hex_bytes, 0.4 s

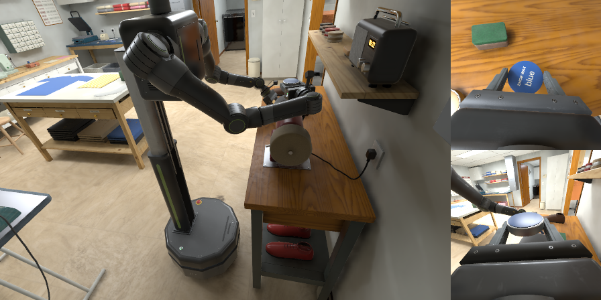R 261 364 948, -14 1 99, 99 0 14, 69. L 295 639 1268, 62 72 -32, -46 0 -89, 76. Camera 1553, -5 59 80, 100 9 0

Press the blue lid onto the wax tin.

80080080080080080075CBABA6565263480B9F0666
